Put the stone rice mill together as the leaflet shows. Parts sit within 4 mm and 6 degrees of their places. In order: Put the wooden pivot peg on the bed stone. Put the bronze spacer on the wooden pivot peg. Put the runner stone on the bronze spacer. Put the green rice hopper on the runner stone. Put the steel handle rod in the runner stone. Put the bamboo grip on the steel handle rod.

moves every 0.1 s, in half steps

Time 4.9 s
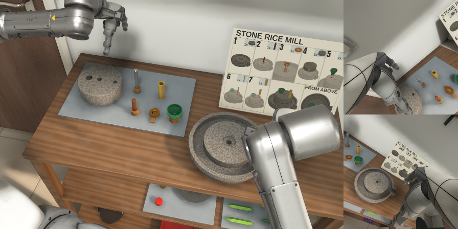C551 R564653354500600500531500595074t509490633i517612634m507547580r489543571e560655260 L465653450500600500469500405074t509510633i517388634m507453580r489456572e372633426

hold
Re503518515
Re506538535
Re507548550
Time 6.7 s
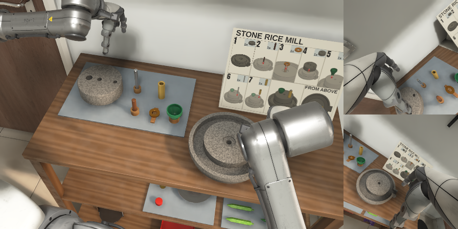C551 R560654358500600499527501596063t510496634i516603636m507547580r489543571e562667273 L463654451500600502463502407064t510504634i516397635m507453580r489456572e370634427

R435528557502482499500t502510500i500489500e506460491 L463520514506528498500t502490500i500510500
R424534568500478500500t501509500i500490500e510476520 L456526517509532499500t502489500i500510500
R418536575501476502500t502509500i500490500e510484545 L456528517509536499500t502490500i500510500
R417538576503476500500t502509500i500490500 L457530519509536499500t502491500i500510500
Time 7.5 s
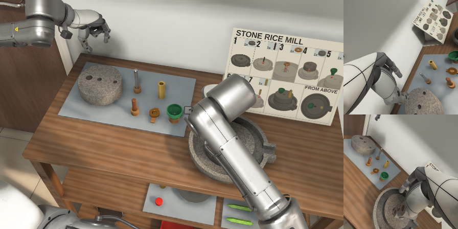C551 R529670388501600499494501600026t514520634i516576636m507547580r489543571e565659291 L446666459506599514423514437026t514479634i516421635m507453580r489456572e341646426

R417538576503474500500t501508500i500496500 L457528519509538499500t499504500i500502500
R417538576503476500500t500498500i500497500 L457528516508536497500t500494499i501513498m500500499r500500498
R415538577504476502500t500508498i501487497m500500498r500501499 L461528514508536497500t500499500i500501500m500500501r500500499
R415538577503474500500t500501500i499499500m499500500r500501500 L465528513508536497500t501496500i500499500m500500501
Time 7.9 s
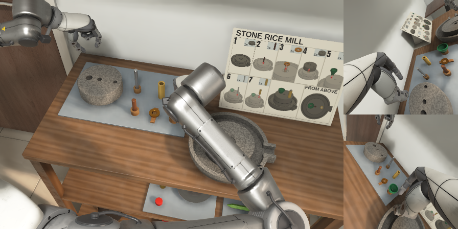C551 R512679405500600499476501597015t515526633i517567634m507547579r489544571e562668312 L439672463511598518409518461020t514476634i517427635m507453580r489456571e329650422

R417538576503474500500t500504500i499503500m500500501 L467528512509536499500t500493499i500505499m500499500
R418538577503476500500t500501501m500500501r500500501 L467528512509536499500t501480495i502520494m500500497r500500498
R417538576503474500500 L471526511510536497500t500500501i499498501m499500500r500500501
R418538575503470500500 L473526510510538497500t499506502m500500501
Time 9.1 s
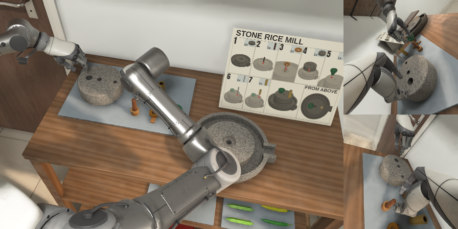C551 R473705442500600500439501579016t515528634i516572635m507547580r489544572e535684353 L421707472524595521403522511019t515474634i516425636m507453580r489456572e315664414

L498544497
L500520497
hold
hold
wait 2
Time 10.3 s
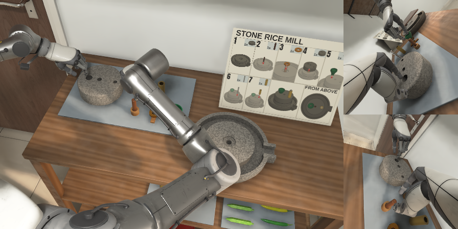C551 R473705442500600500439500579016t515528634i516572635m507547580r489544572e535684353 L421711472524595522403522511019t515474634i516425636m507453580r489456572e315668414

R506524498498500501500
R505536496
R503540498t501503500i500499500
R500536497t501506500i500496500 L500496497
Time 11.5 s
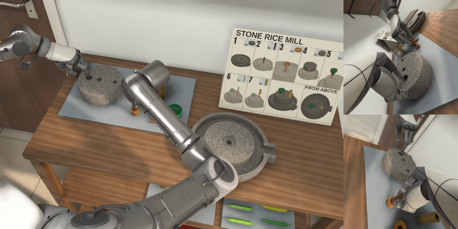C551 R474716442500600500439500579002t516538634i517565635m507547579r489544571e534690350 L421711472524595522403522511019t515474634i516425636m507453580r489456572e315667414

R499484498t502522491i504479491m500500496r500500497
R500468497t502522491i504478491m500500497r500500497
R510444493t502522492m500500497r500500497 L500498497
R523426488t502522492m500500497r500500497
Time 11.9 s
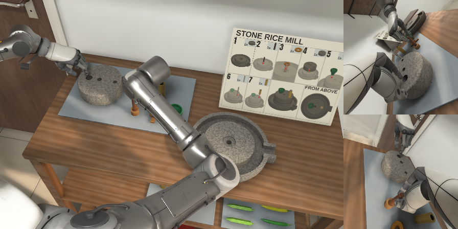C551 R475710441500600500439500579001t517539634i517565635m507547575r489544566e535687351 L421711472524595522403522511019t515474634i516425636m507453580r489456572e315667414

R548428475t502522492m500500497r500501497
R572440463t502522492m500500497r500501497e542472467
R589458455t502522492m500500497r500501497
R595470453t502522492m500500497r500501497
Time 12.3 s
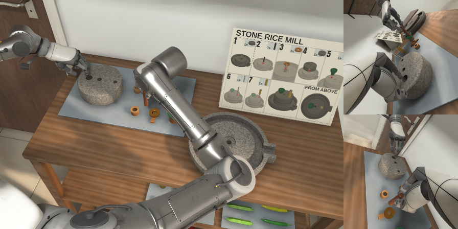C551 R488698435500600500439500579001t517539634i517565635m507548571r489545563e544680345 L421711472524595522403522511019t515474634i516425636m507453580r489456572e315668414

R598482451500500500500t502522492m500500497
R599488450t502522492m500501497r500501499
R599492450t502522492
R598492451t502522492
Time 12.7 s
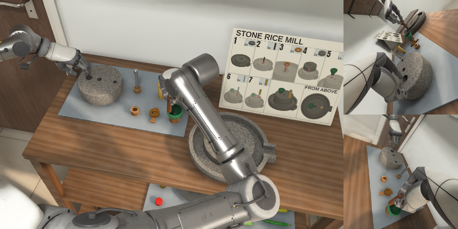C551 R508695425500600501439499579002t517539634i517565635m507549568r489546560e554676329 L421711472524595522403522511019t515474634i516425636m507453580r489456572e315668414

R598492451t502522492
R598492451t502522492
R596494452t502522491
R596494452500500500500t502522491
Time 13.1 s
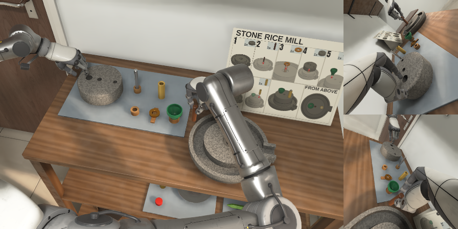C551 R529694415500600501439499579002t517539634i517565635m507549567r489546560e560671314 L421711472524595522403522511019t515474634i516425636m507453580r489456572e315668414

R596498452t502522492
R596502452t501522492
R589510455t501522492
R576518462t501522492
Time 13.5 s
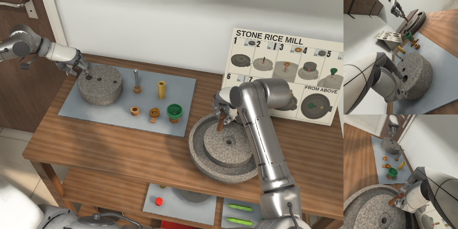C551 R549694405499600501439498579002t517539634i517565635m507549567r489546560e563668302 L421711472524595522403522511019t515474634i516425636m507453580r489456572e315668414

R550524473t501522491
R524524485t501522491
R508514494t501522491
R500504497t501522492
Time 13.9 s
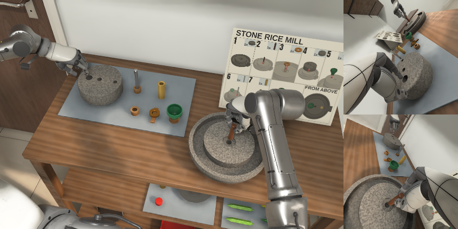C551 R556699402499600501439499579002t517539634i517565635m507549567r489546560e563668298 L421711472524595522403522511019t515474634i516425636m507453580r489456572e315668414

Rt501522492
Rt501522492
Rt501522492
Rt501522491
R497496500t501522491
R494496499t501522491
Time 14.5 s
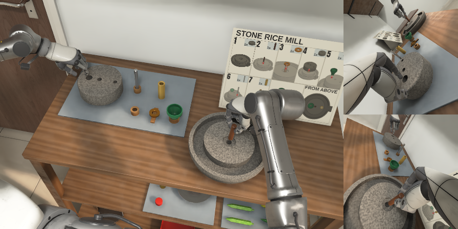C551 R556699402500600501439499579002t517539634i517565635m507549567r489546560e563668298 L421711472524595522403522511019t515474634i516425636m507453580r489456572e315668414

Rt501522492
Rt501522492
R499498498t501522492
Rt501522491
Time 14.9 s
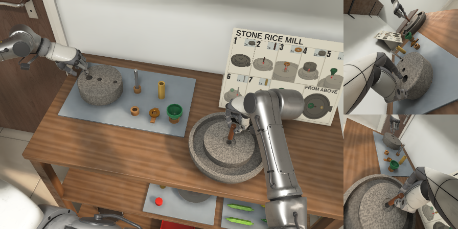C551 R556699402500600501439499579002t517539634i517565635m507549567r489546560e563668298 L421711472524595522403522511019t515474634i516425636m507453580r489456572e315668414

R499504498t501522491
R499516498t501522491
R499524498498500501500t501522492
R499526498t501522492
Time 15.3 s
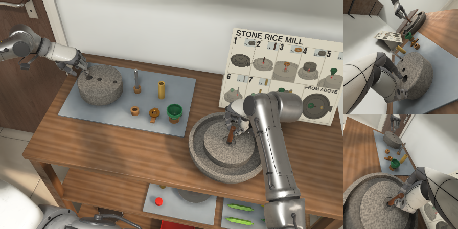C551 R556703402499600500439499579002t517539634i517565635m507549567r489546560e563670298 L421711472524595522403522511019t515474634i516425636m507453580r489456572e315668414

R499524498t501522492
R499524498t501522491
R499524498t501522491
R496526498t500522491
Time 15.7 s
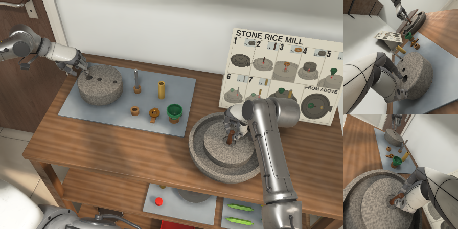C551 R556709402499600500439499579002t517539634i517565635m507549567r489546560e562672298 L421711472524595522403522511019t515474634i516425636m507453580r489456572e315668414

R496520498t500522492
Rt500522492
Rt500522492
R499498498t500522491
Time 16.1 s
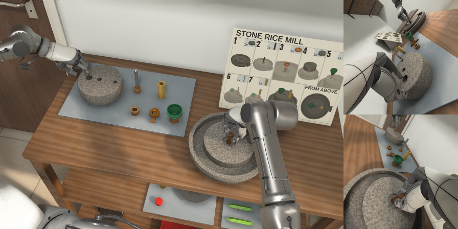C551 R556711402499600500439499579002t517539634i517565635m507549567r489546560e562674298 L421711472524595522403522511019t515474634i516425636m507453580r489456572e315668414

Rt500522491
Rt500511496i502489496
Rt500499500i500499500
R499500498i500501500
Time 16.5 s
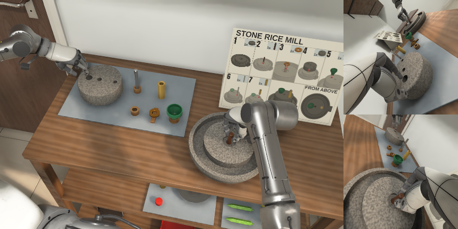C551 R556711402499600500439499579004t516537634i517566635m507549567r489546560e562674298 L421711472524595522403522511019t515474634i516425636m507453580r489456572e315668414

hold
Rt500500499i500501500
Rt500499500
Rt499495500i499504500m500500501
Rt498491500i499508499m500500502r500498505
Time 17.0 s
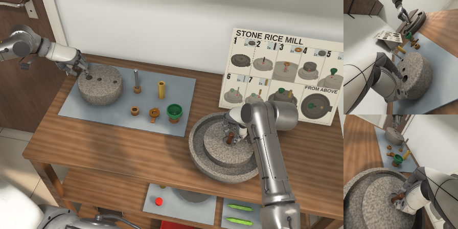C551 R556711402499600500439499579007t516535634i517568635m507549568r489546560e562674298 L421711472524595522403522511019t515474634i516425636m507453580r489456572e315668414

Rt499493500i500506500m500499508r500499506
Rm500499505r500499506
Ri500499500m500499507r500499506
R497488500m500500506
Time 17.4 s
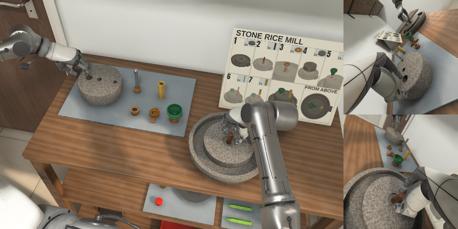C551 R556711402499600500439499579016t515528634i517574635m507547575r489544568e562674298 L421711472524595522403522511019t515474634i516425636m507453580r489456572e315668414

R497472500i500499500
R490452503r500500501
R474436512m500500501
R448440528498502501500t499496500i499504500
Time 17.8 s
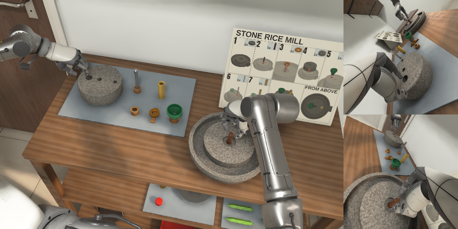C551 R554703403499600500439499579016t515528634i517573635m507547579r489544571e563671300 L421711472524595522403522511019t515474634i516425636m507453580r489456572e315668414

R421466545497506502500t499492500i500508500
R404490558496510505500t499490500i500510500
R398504560498512507500
R398508557498512507500
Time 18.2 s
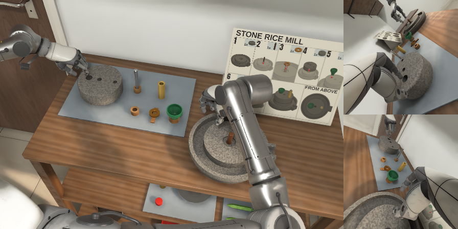C551 R536699414496600497444500583031t513518634i516583635m507547580r489544571e560673312 L421711472524595522403522511019t515474634i516425636m507453580r489456572e315668414

R398512557499510506500
R398516557499510506500
R398520557498512507500
R400524556498512507500
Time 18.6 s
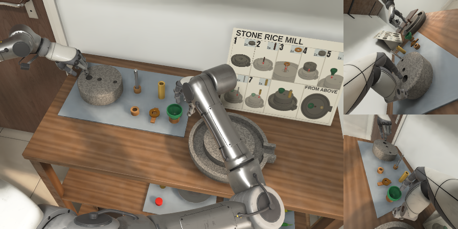C551 R514703426491599495451500587032t513517634i516584635m507547580r489544571e554679327 L421711472524595522403522511019t515474634i516425636m507453580r489456572e315668414

R402532556498512507500
R412546549499510506500
R425560543
R447562529
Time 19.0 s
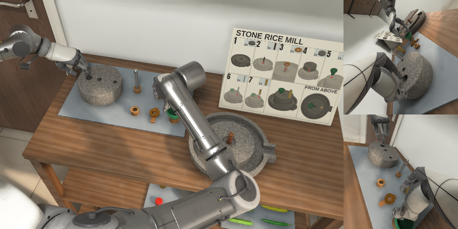C551 R496712438487599494457500590032t513517634i516584635m507547580r489544571e544687339 L421711472524595522403522511019t515474634i516425636m507453580r489456572e315668414

R472552513
R491536501
hold
R502502499
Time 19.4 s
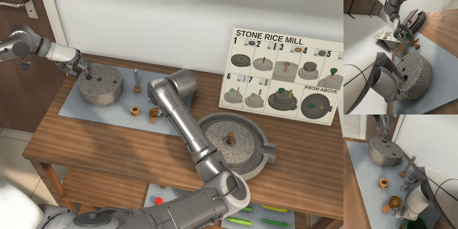C551 R492720440487599494457500590032t513517634i516584635m507547580r489544571e540691340 L421711472524595522403522511019t515474634i516425636m507453580r489456572e315668414

hold
hold
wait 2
R502498496
hold
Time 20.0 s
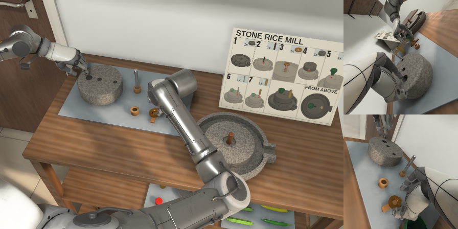C551 R492720440487599495457499590032t513517634i516584635m507547580r489544571e541691340 L421711472524595522403522511019t515474634i516425636m507453580r489456572e315668414

hold
hold
R499514498
R500530500499500498500t501503500i500499500
R500538500t501506500i500495500
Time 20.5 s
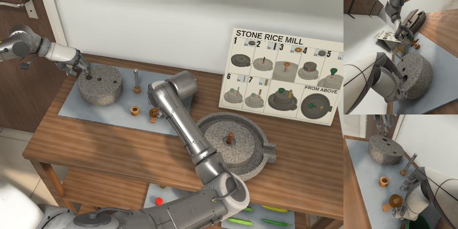C551 R492723440488599494457500590032t513518634i516584635m507547580r489544571e540693340 L421711472524595522403522511019t515474634i516425636m507453580r489456572e315668414

R499534498
R498520497i500495500
Rt501503500i500495500
R500498497
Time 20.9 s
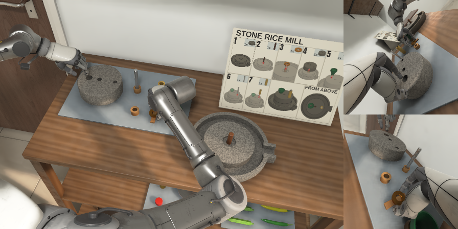C551 R492728440488599494457500590023t514524634i516578635m507547580r489544571e539695339 L421711472524595522403522511019t515474634i516425636m507453580r489456572e315668414

Rt501503500i500495500
Rt500502500i500497500
Rt500507499i501492499m500500498r500500498
R499496498t501513497i502487497m500500496r500500497
R499482498t501514497i502487496r500500497
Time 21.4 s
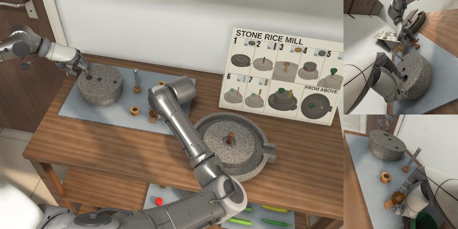C551 R492727440488599494457500590020t514525634i517575636m507547577r489544569e539695339 L421711472524595522403522511019t515474634i516425636m507453580r489456572e315668414

R502462496t501515497i501485496m500500497r500500497
R511434492t501515497m500500497r500500497
R524414485t501515497m500500497r500500497
R546410471t501515497m500500497r500501497
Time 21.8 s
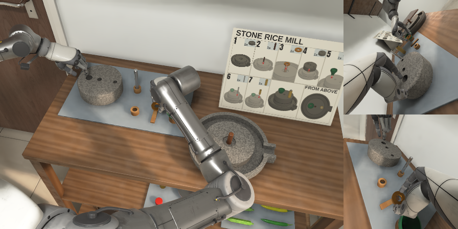C551 R496713438488599494457500590020t514525634i516575635m507547573r489544565e543689339 L421711472524595522403522511019t515474634i516425636m507453580r489456572e315668414

R568418458498500501500t501515497m500500497r500501497
R585436447t501515497m500500497r500501497
R595454443t501515497m500500497
R598468441t501515497m500501498r500501498
